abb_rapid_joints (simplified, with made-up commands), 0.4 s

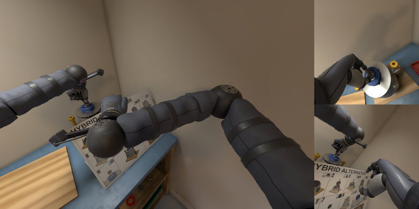R joints 93 3 -88 115 23 -105 94, 496 111 315, 57 7 -82, 81 9 57, 32, tips 15 14 124, 15 79 126, 6 44 74, -10 40 66, -21 39 59. L joints 93 36 -90 69 55 -84 77, 705 313 225, 1 1 -100, -74 -68 -1, 2, tips 15 -35 123, 15 -61 125, 6 -44 70, -10 -41 62, -21 -40 56. Torso joints 750. Base. Camera 136 -9 616, 79 -8 -60, -10 -99 0
T_ROB_R: MoveAbsJ [93.4,2.9,-88.0,114.9,22.5,-104.9,94.4], v10, fine, tool0;
T_ROB_R: g_MoveTo 32.3;
T_ROB_R: Set_thumb [14.9,14.1,124.4];
T_ROB_R: Set_index [14.8,79.0,125.7];
T_ROB_R: Set_middle [6.2,43.9,74.3];
T_ROB_R: Set_ring [-10.2,40.2,66.0];
T_ROB_R: Set_little [-21.4,39.0,59.5];
T_ROB_L: MoveAbsJ [92.8,36.4,-89.6,69.5,55.0,-83.6,77.0], v10, fine, tool0;
T_ROB_L: g_MoveTo 2.4;
T_ROB_L: Set_thumb [15.1,-34.9,123.4];
T_ROB_L: Set_index [15.5,-61.0,125.3];
T_ROB_L: Set_middle [6.3,-43.6,70.4];
T_ROB_L: Set_ring [-10.1,-40.6,62.3];
T_ROB_L: Set_little [-21.4,-39.8,56.5];
Set_torso [750.4];
Set_base [0.0,0.0,0.0];

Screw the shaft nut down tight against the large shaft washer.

T_ROB_R: MoveAbsJ [93.3,2.9,-88.1,114.9,22.4,-104.9,94.5], v20, fine, tool0;
T_ROB_R: g_MoveTo 32.0;
T_ROB_R: Set_thumb [14.8,14.3,124.4];
T_ROB_R: Set_index [14.9,78.9,125.7];
T_ROB_R: Set_middle [6.3,43.9,74.3];
T_ROB_R: Set_ring [-9.7,40.0,66.5];
T_ROB_R: Set_little [-21.0,39.0,59.0];
T_ROB_L: MoveAbsJ [90.2,38.1,-89.2,70.2,55.3,-77.8,71.3], v40, fine, tool0;
T_ROB_L: g_MoveTo 0.0;
T_ROB_L: Set_thumb [16.4,-44.2,120.0];
T_ROB_L: Set_index [17.9,-48.3,120.3];
T_ROB_L: Set_middle [6.3,-43.6,67.4];
T_ROB_L: Set_ring [-10.0,-41.3,59.1];
T_ROB_L: Set_little [-21.5,-40.0,54.1];
